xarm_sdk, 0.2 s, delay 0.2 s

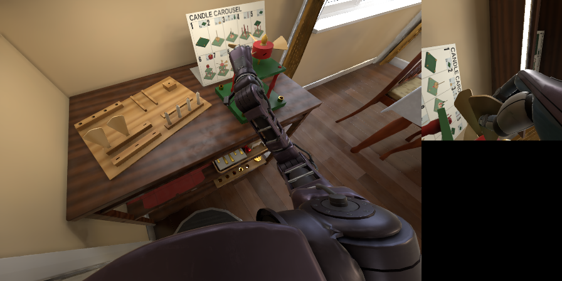R 599 -227 221, 81 -49 -34, 54 37 76, 1, tips 13 31 104, 17 43 106, 3 45 104, -10 40 102, -23 40 91. Base. Camera 119 -17 483, 53 -12 -84, -22 -98 0
arm.set_servo_cartesian([599.1, -226.8, 221.2, 113.9, 33.9, 72.7])
arm.set_gripper_position(5)
arm.move_thumb(12.8, 30.9, 104.4)
arm.move_index(17.1, 43.4, 105.5)
arm.move_middle(3.2, 44.7, 104.1)
arm.move_ring(-10.4, 40.0, 102.3)
arm.move_little(-23.5, 40.1, 91.4)
base.move(0.0, 0.0, 0.0)

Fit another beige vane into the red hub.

arm.set_servo_cartesian([606.8, -220.7, 221.5, 114.0, 33.9, 67.2])
arm.set_gripper_position(2)
arm.move_thumb(12.9, 37.3, 102.6)
arm.move_index(17.2, 38.7, 103.7)
arm.move_ring(-10.7, 39.2, 102.1)
